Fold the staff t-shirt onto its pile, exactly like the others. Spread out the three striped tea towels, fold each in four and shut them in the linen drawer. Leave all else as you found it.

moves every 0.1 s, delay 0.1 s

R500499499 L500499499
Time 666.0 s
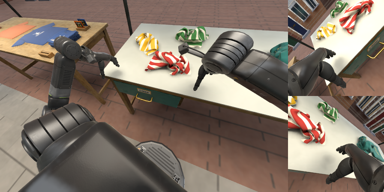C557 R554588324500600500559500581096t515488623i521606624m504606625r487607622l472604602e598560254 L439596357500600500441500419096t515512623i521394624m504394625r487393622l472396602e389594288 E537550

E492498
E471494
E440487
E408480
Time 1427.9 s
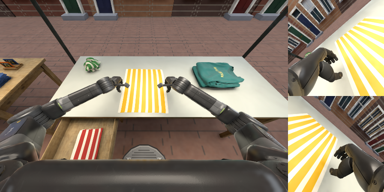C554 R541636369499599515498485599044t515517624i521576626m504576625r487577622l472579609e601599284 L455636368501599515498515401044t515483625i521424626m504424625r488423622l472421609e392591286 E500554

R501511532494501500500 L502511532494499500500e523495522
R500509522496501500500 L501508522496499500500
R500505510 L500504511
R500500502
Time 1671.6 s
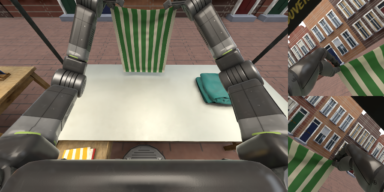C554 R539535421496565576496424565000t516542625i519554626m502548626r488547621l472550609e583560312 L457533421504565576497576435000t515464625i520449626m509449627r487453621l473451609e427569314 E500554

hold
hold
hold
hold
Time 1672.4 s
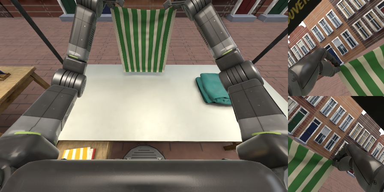C554 R539535421496565576496424565000t516542625i519554626m502548626r488547621l472550609e583560312 L457533421504565576497576435000t515464625i520449626m509449627r487453621l473451609e427569314 E500554

hold
hold
R500499512 L500500512
R501500527 L501501526
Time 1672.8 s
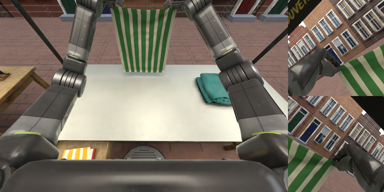C554 R539534423496565576496424565000t516542625i519554626m502548626r488547621l472550609e581560313 L457533423504565576497576435000t515464625i520449626m509449627r487453621l473451609e427568314 E500554

R501503536 L502504534500501500500
R502506536 L501506534
R502508528501499500500 L501508527501501500500
R501508517 L501509516
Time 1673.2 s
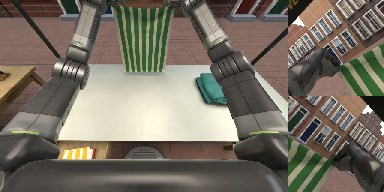C554 R540537437495565576496424565000t516542625i519554626m502548626r488547621l472550609e570553316 L458536437505565576496576435000t515464625i520449626m509449627r487453621l473451609e435558316 E500554

R501510504 L500512503501501500500
R500513493 L500514493
R500519481 L499518482
R500521474 L500521474
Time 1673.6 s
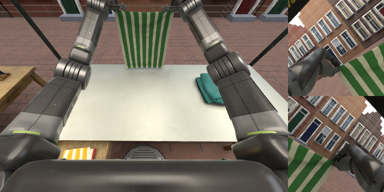C554 R540543436495564576495423564000t516542625i519554626m502548626r488547621l472550609e573559315 L458542436506564576495577436000t515464625i520449626m509449627r487453621l473451609e433565316 E500554

R500522471e525529489 L499522471
R500520471499500500500 L500521471499500500500
R500520472498500500500 L499520472
R499519474498500500500 L499519473498500500500
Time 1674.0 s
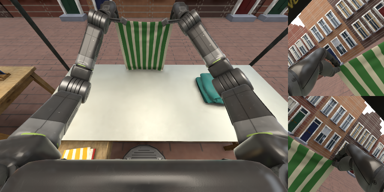C554 R540551426495565576496424565000t516542625i519554626m502548626r488547621l472550609e581568312 L458550426505565576495576435000t515464625i520449626m509449627r487453621l473451609e428577312 E500554

R499519474498500500500 L499519475498500500500
R499519474498500500500 L500519475498500500500
R500519475498500500500 L500520474497500500500
R500520475498500500500 L500520474e488519486
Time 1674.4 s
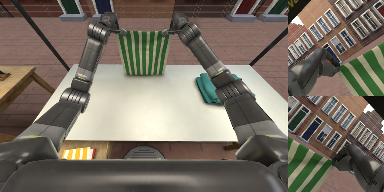C554 R540560416495567574496425566000t516542625i519554626m502548626r488547621l472550609e587577306 L458559415505567574496575434000t515464625i520449626m509449627r487453621l473451609e424588306 E500554

R500520475498500500500 L499520475498501500500
R500521476498500500500 L499521476498501500500
R499521476498499500500 L499521476498500500500
R499521476498500500500e512511486 L500521477498500501500
